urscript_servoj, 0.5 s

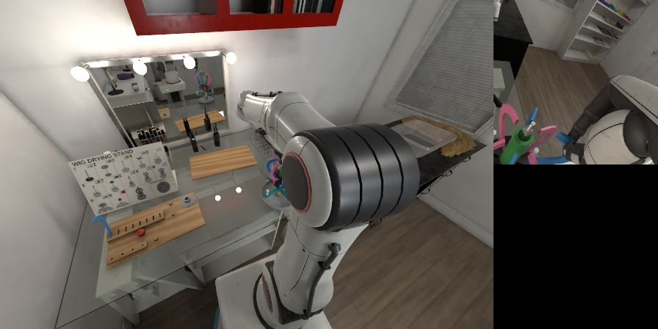R joints 8 0 110 -73 114 92, 423 -198 324, -1 -9 -100, -65 -76 8, 0, tips 22 57 176, 24 77 177, 9 64 89, -15 61 79, -31 60 72. Torso joints 487. Base. Camera 19 128 802, 68 -25 -69, -34 -94 0
servoj([0.1354, -0.0018, 1.9169, -1.2719, 1.9811, 1.6014])
rq_move(255)
set_thumb([0.022, 0.057, 0.176])
set_index([0.024, 0.077, 0.177])
set_middle([0.009, 0.064, 0.089])
set_ring([-0.015, 0.061, 0.079])
set_little([-0.031, 0.060, 0.072])
set_torso([0.487])
set_base([0.000, 0.000, 0.0000])

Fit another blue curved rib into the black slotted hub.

servoj([0.1419, 0.0372, 1.9012, -1.2666, 1.9456, 1.6349])
set_thumb([0.027, 0.085, 0.164])
set_index([0.028, 0.050, 0.164])
set_ring([-0.015, 0.062, 0.079])
